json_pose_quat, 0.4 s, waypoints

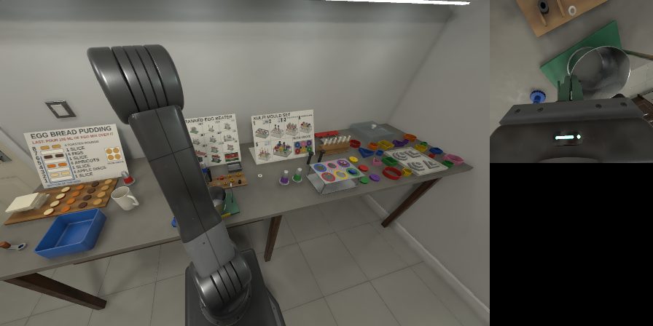R 417 41 93, -6 -13 -99, -34 -93 14, 2. Base. Camera -87 -22 685, 74 -20 -65, -27 -96 0
{"arm": {"position": [0.417, 0.041, 0.093], "rotation": [0.071, 0.982, -0.173, -0.018], "gripper": 0.002}, "base": [0.000, 0.000, 0.000]}

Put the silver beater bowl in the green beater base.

{"arm": {"position": [0.417, 0.042, 0.091], "rotation": [0.072, 0.982, -0.173, -0.018], "gripper": 0.000}}
